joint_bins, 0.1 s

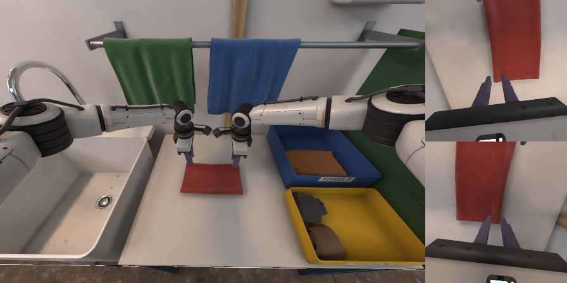R joints 93 18 -116 77 95 -65 -30, 536 -99 846, 7 -1 -100, 100 -2 7, 28. L joints 87 18 -106 73 89 -70 -36, 552 100 846, 7 0 -100, -100 3 -7, 29. Torso joints 387. Base. Head 0 45. Camera 151 0 1358, 71 0 -71, 0 -100 0

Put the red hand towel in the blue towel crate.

132 126 125 139 122 126 142 100 129 141 129 148 125 134 136 101 128 128 128 128 128 128
